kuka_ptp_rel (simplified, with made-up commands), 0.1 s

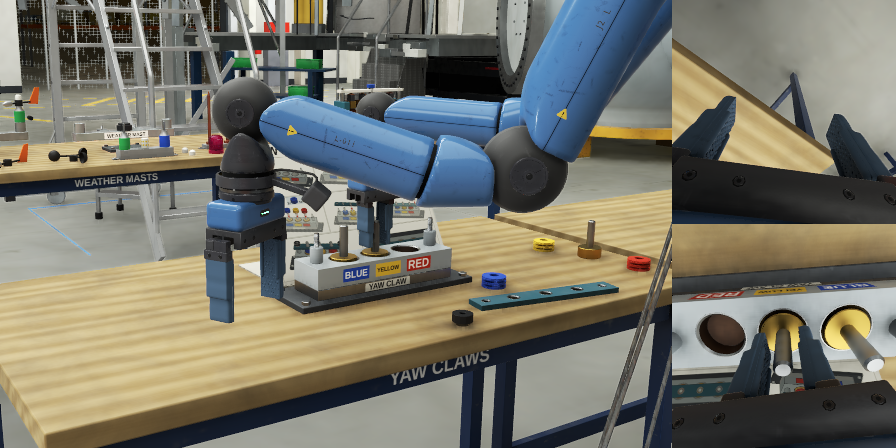R joints -9 27 66 0 -93 31, 589 -133 95, 0 0 -100, 38 93 0, 31. L joints 25 17 91 0 -108 -25, 490 409 148, 0 0 -100, 0 100 0, 94. Torso joints 834. Base. Camera -67 1209 463, 47 -85 -22, -88 -48 1

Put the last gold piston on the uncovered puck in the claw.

R: PTP_REL {A1 -0.01, A2 -0.15, A3 2.01, A4 -0.01, A5 -1.86, A6 0.01}
